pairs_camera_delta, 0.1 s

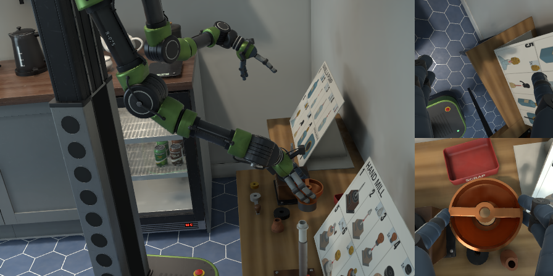R 298 148 1525, 69 66 31, -4 46 -88, 86, tips 0 -51 145, 12 52 147, -12 52 147. L 216 -274 2126, 50 72 48, 75 -9 -65, 126, tips 0 75 145, 12 -74 147, -12 -74 147. Base. Camera 974, -10 -88 -45

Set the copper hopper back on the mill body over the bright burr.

R: position x=-11 y=-68 z=+6 rotation rx=-0.5 ry=-1.6 rz=-1.3 grip=-15 thumb thumb_x=+0 thumb_y=+24 thumb_z=-2 index index_x=+0 index_y=-21 index_z=-1 middle middle_x=+0 middle_y=-19 middle_z=-1 | L: position x=-1 y=+0 z=+0 | base forward=+0 left=+0 turn_left=+0.0
